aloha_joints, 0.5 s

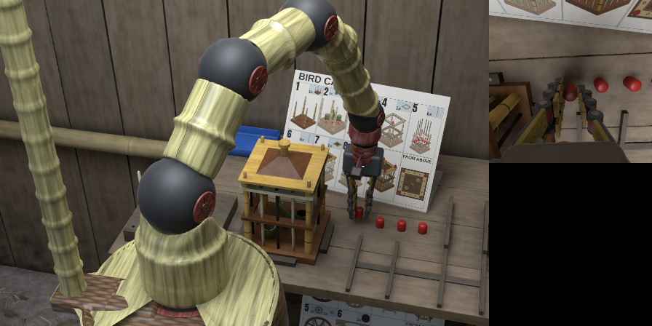R joints 24 47 32 69 0 32 -21, 617 -263 46, -2 1 -100, -7 -100 -1, 19. Torso joints 372. Base. Camera -889 -359 1261, 79 20 -58, 22 -97 -4
[0.424, 0.816, 0.566, 1.209, 0.004, 0.563, -0.360, 0.15, 0.372, 0.000, 0.000, 0.000]

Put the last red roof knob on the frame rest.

[0.427, 0.860, 0.573, 1.182, 0.013, 0.530, -0.371, 0.28, 0.373, 0.000, 0.000, 0.000]
